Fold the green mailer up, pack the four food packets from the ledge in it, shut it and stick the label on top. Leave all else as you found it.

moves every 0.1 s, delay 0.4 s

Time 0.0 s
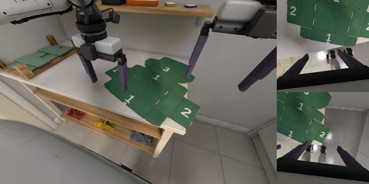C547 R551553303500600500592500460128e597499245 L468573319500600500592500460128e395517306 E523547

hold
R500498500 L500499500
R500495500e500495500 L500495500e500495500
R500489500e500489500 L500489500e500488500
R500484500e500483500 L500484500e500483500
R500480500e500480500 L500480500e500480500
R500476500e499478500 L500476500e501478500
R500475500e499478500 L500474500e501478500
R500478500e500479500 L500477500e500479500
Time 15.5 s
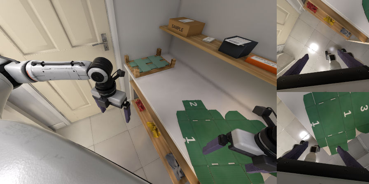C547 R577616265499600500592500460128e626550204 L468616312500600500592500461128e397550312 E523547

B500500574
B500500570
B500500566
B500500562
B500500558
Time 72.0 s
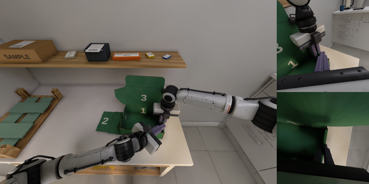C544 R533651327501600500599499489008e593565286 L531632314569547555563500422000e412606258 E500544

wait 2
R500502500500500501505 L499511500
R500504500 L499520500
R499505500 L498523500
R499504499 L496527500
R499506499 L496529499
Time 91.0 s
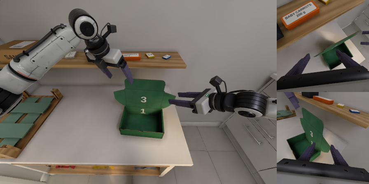C544 R546601339451560563579500561066e631541245 L475579353524591533589493454115e404551292 E500544

L504488557512509495500
L504490549510507495500
R499501500 L503492537508505497500
L502496523506503498500
L501499511
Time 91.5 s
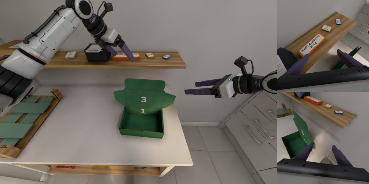C544 R565591345453564561579500561083e633539239 L478565384541580544577496436126e414545297 E500544

hold
hold
hold
hold
L502509503
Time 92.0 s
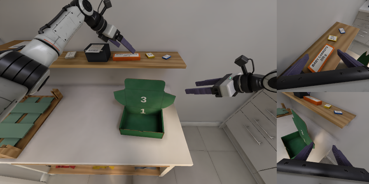C544 R565591346453564561579500561083e632539239 L479562401550571549570500429126e427539299 E500544

L505518505
L508527507499501501500
L509530508499502501460
L506524505500501500460
L502515502500500500460
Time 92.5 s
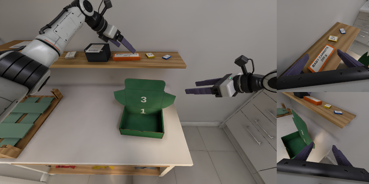C544 R565591346453564561579500561083e633539239 L479563402550571550571500429126e427539299 E500544

L500507501
L501503500500500500460
L500504500500499501490
L499502501500499500490
L499501500499499500490
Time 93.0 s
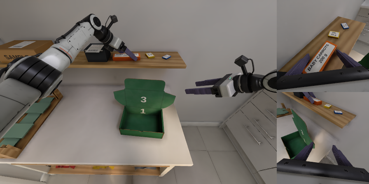C544 R565591346453564561579500561083e633539239 L482576404550572548570500428109e433542300 E500544

L500501500499500500490
L501500500500500500472
hold
L499501500
hold
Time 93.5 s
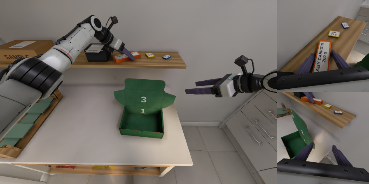C544 R565591346453564561579500561083e633539239 L482576404550572548570500428079e433543300 E500544

L499501500500500500492
hold
hold
hold
R496495508 L499494500
R491488519 L499487498
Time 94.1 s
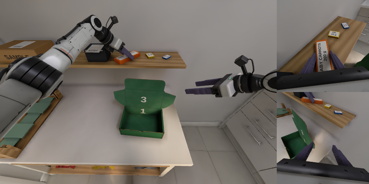C544 R565591346453564561579500561083e632539239 L483576404550572548570500428057e433543300 E500544

R484479533 L501477489501502500500
R479472543e482480543 L502474477500505500500
R477470546e477479545 L503480464500507499500e463511495
R478470545 L505487455500508499500
R479472547 L508491446500510500500
R480473554 L510492439499513500500
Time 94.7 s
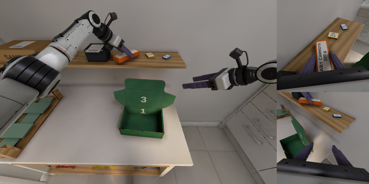C544 R561586354453564561579500561083e630536248 L482571402550572548569500428057e430542300 E500544

R482476557 L511497436499513499500
R486480555e454494541 L510505439499512499500
R490484549e453497536 L509511441499512500500
R494488537 L510517440499513500500
R497494524 L511523440499514500500e478520482
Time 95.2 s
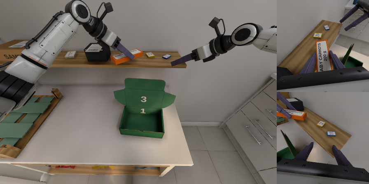C544 R549570381453564560579500562083e614527273 L486563377557572540556501417057e410550295 E500544

R500497512 L511528442499514499500
L512534449499513499500
L513543463500513500500
R501500500 L515551478500513500500
L516558490500513500500
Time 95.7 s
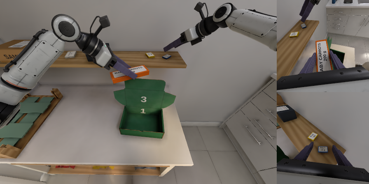C544 R544562403453564560579500562083e591527290 L491571344564572526536501407057e397561286 E500544

L516561497500512500500
L515563499500512500500
L514563498500511500500
L513562498500510500500
L510560499501508500500
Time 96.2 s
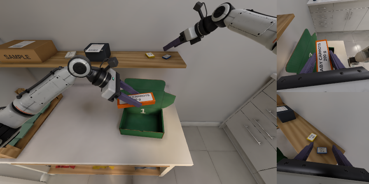C544 R544562404453564561579500561083e591527290 L498597326569572509512500401057e395576279 E500544

L506558500501504500500
L502553500e512514494
L500545500500500501500
R500500500 L499534500
L500521499
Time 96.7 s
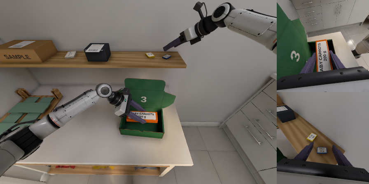C544 R544562404453564561579500561083e591527290 L506632325570572494492500400057e406588276 E500544

L500510501
hold
L500500500
hold
hold
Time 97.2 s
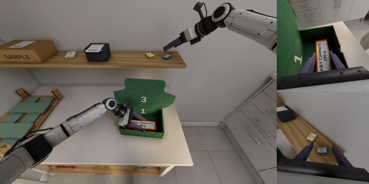C544 R544562404453564561579500561083e591527290 L506654325569572493491500400057e411595273 E500544

R498508503 L500500500500500500511
R496517506500501500500
R495526509500502500500
R495529509500502500472 L499499500
R496523506 L500496500
R498514503500500500467 L500492500
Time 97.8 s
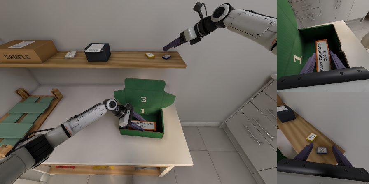C544 R544563405453564561579500561083e590528291 L506655326569572494491500400057e412595273 E500544

R500506500 L500486499
R500502500 L499478500
L497465502500499499500
L492454504500496499500
R500501500500500500495 L481454508500488500500
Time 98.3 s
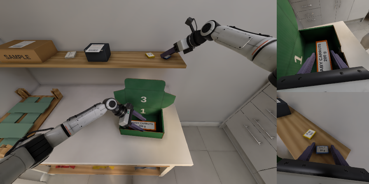C544 R541575408454564562580500560058e587535293 L507653326569572494491500400068e411594273 E500544

L468459515501480499503
L455467520501472498500
L447472524501467498504
L443474525501465498500
L442474525501465498500
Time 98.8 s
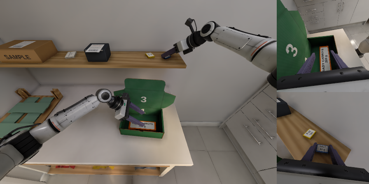C544 R541576409454564562580500560054e587535293 L502633328569572501500501400068e402589274 E500544

L441474524501465498500
L440474524502464499504
L439474523502464499500
L438474523501464498500
L438474522501464498500e496493501
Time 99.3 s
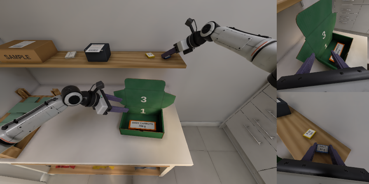C544 R541576409454564562580500560054e587535293 L473617340558569543558503418072e381582259 E500544

L438475520501464498503
L440475519502466499500
L445478517501469499500
L458483512501476499500
L473489507501484500500
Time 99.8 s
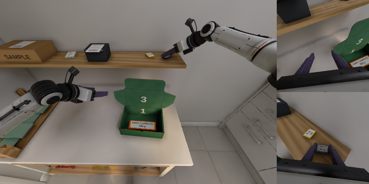C544 R541575408454564562580500560054e587535293 L439602353519566572596502473076e375577253 E500544

L487496503500492500500
hold
hold
hold
hold
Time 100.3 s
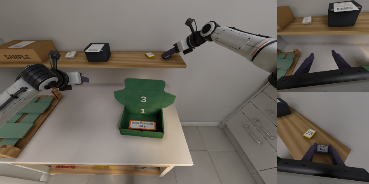C544 R541575408454564562580500560054e587535293 L414591360483564575597500523079e378577259 E500544

hold
L501501501
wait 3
R501495499 L496493507
R501487497 L490485514
R499478488500502500500 L482473524
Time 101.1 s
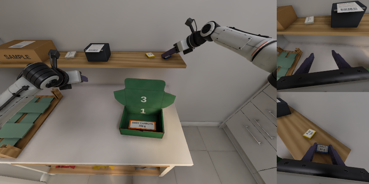C544 R541575408454564562580500560054e587535293 L413591360481564574597500525079e378577260 E500544

R495474477500504500500e525473483 L476465532
R492479466500505500500 L475464535
R489487458499506500500 L477469534
R486494452499507500500 L477473539
R483498445499509500500e518466471 L475476548
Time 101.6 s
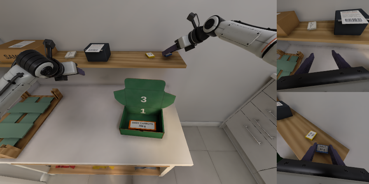C544 R541569404456564563582500558054e590531291 L407582368481565574597500525079e379574263 E500544

R481503442499509501500e512468474 L474481552
R481510445499509500500e507478481 L476485549
R482516448499509500500 L479488545
R482519446499509500500 L484491536
R481521443499510500500 L489494524
